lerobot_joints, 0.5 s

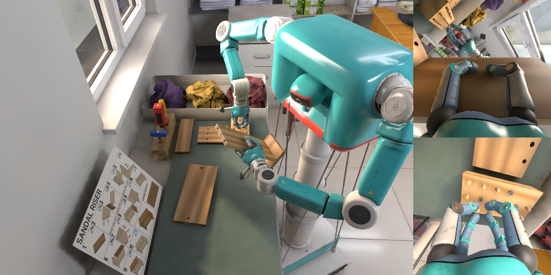R joints 19 73 -73 137 -143 70 48, 179 -320 110, -1 0 -100, -88 -47 1, 18, tips 0 -16 123, 15 0 123, 0 16 123, -16 0 123. L joints 23 19 -54 92 -62 43 8, 290 -91 242, -19 -98 -3, 97 -18 -13, 19, tips 0 18 121, 20 0 122, 0 -14 122, -14 0 122. Torso joints 632. Base. Camera 755 663 1090, -27 -68 -68, -90 43 -7
{"right_j1.pos": 18.9, "right_j2.pos": 73.1, "right_j3.pos": -73.2, "right_j4.pos": 136.7, "right_j5.pos": -142.9, "right_j6.pos": 69.8, "right_j7.pos": 47.8, "right_grip.pos": 14, "right_thumb_x.pos": 0.0, "right_thumb_y.pos": -15.6, "right_thumb_z.pos": 123.1, "right_index_x.pos": 15.3, "right_index_y.pos": 0.0, "right_index_z.pos": 123.1, "right_middle_x.pos": 0.0, "right_middle_y.pos": 15.5, "right_middle_z.pos": 123.4, "right_ring_x.pos": -15.8, "right_ring_y.pos": 0.0, "right_ring_z.pos": 123.0, "left_j1.pos": 22.7, "left_j2.pos": 19.3, "left_j3.pos": -54.4, "left_j4.pos": 92.3, "left_j5.pos": -61.7, "left_j6.pos": 42.9, "left_j7.pos": 7.6, "left_grip.pos": 15, "left_thumb_x.pos": 0.0, "left_thumb_y.pos": 18.5, "left_thumb_z.pos": 121.2, "left_index_x.pos": 19.6, "left_index_y.pos": 0.0, "left_index_z.pos": 122.2, "left_middle_x.pos": 0.0, "left_middle_y.pos": -13.7, "left_middle_z.pos": 122.1, "left_ring_x.pos": -13.6, "left_ring_y.pos": 0.0, "left_ring_z.pos": 121.5, "t1.pos": 631.7, "forward.pos": 0.0, "left.pos": 0.0, "turn_left.pos": 0.0}

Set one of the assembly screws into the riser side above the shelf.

{"right_j1.pos": 19.0, "right_j2.pos": 73.1, "right_j3.pos": -73.2, "right_j4.pos": 136.6, "right_j5.pos": -142.8, "right_j6.pos": 69.8, "right_j7.pos": 47.7, "right_grip.pos": 14, "right_thumb_x.pos": 0.0, "right_thumb_y.pos": -16.3, "right_thumb_z.pos": 123.3, "right_index_x.pos": 15.0, "right_index_y.pos": 0.0, "right_index_z.pos": 123.4, "right_middle_x.pos": 0.0, "right_middle_y.pos": 15.9, "right_middle_z.pos": 123.5, "right_ring_x.pos": -15.9, "right_ring_y.pos": 0.0, "right_ring_z.pos": 123.0, "left_j1.pos": 30.4, "left_j2.pos": 24.6, "left_j3.pos": -57.7, "left_j4.pos": 88.7, "left_j5.pos": -49.3, "left_j6.pos": 46.6, "left_j7.pos": 39.5, "left_grip.pos": 3, "left_thumb_x.pos": 0.0, "left_thumb_y.pos": -10.4, "left_thumb_z.pos": 100.0, "left_index_x.pos": -22.1, "left_index_y.pos": 0.0, "left_index_z.pos": 84.8, "left_middle_x.pos": 0.0, "left_middle_y.pos": 25.8, "left_middle_z.pos": 82.5, "left_ring_x.pos": 24.9, "left_ring_y.pos": 0.0, "left_ring_z.pos": 83.7, "t1.pos": 631.8, "forward.pos": 0.0, "left.pos": 0.0, "turn_left.pos": 0.0}
